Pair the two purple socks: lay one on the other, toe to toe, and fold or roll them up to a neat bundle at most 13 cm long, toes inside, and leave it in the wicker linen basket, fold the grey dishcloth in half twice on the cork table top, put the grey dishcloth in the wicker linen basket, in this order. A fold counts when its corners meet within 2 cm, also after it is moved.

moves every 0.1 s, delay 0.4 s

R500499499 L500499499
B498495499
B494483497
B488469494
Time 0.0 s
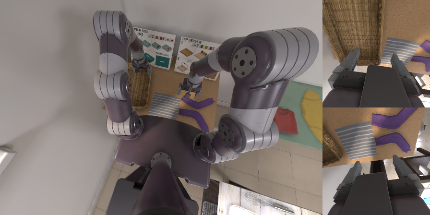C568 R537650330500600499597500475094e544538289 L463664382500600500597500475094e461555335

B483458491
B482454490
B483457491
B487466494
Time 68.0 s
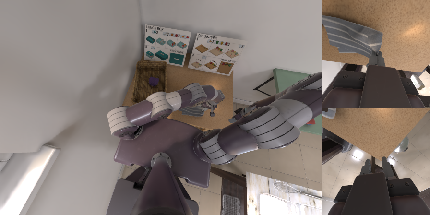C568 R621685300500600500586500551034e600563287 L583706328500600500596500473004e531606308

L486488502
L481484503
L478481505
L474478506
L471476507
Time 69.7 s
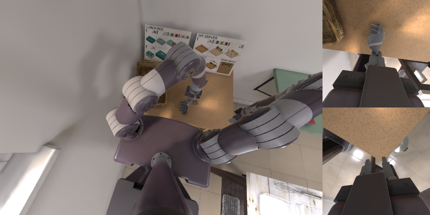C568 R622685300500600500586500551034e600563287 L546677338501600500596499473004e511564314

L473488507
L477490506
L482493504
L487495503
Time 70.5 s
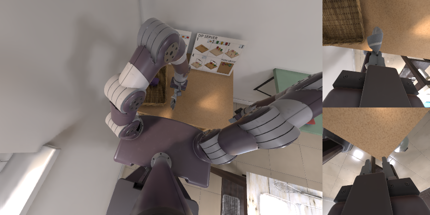C568 R622685300500600500586500551034e600563287 L523664344501600500596499473004e494550316

hold
hold
hold
hold
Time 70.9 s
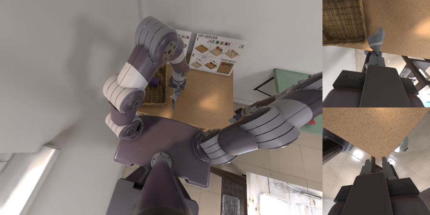C568 R622685300500600500586500551034e600563287 L521664345500600500596500473004e493550316

hold
hold
hold
hold
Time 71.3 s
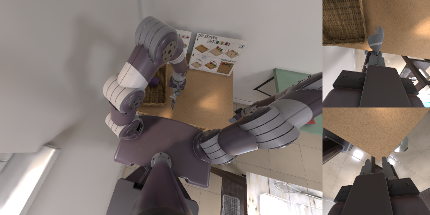C568 R622685300500600500586500551034e600563287 L521664345500600500596500473004e493550316

hold
hold
hold
hold
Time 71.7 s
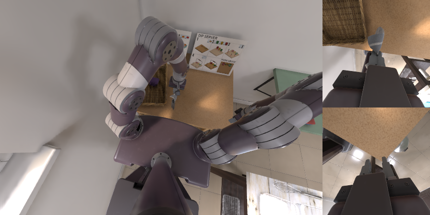C568 R622685300500600500586500551034e600563287 L521664345500600500596500473004e493550316

hold
hold
hold
hold
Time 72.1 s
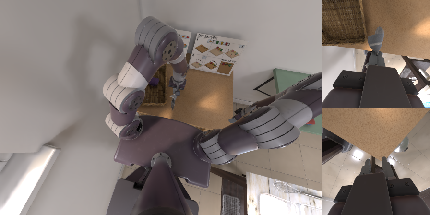C568 R622685300500600500586500551034e600563287 L521664345500600500596500473004e493550316

L499501499
L502508496
L508517492
L518521490
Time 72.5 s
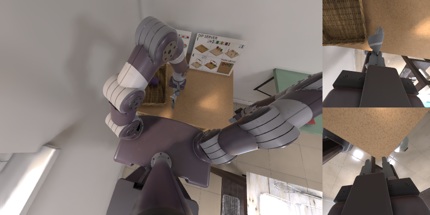C568 R622685300500600500586500551034e600563287 L521664345500600500596500473004e493550316

L528521488
L534519488
L536516489
L537517490
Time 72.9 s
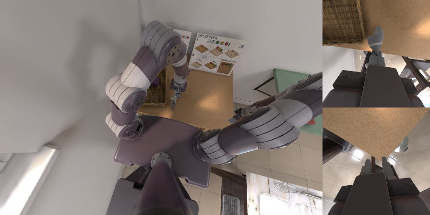C568 R622685300500600500586500551034e600563287 L524669343500600500596500473004e496552316

L536519490
L534522490
L533525491
L531526492
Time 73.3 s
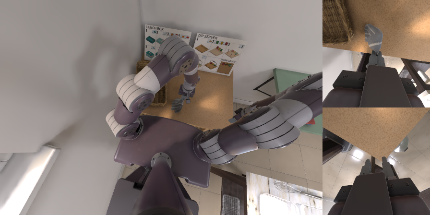C568 R622685300500600500586500551034e600563287 L539677338499600500596501473004e507561316

L529528492
L529529492
L529529492
L527531492
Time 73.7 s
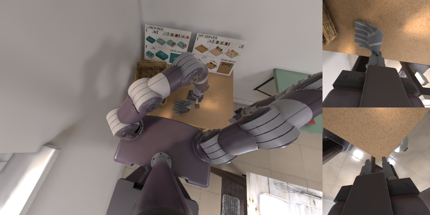C568 R622685300500600500586500551034e600563287 L554688334499600500596501473004e517573314

L526532493
L523532493
L520532494
L516527495
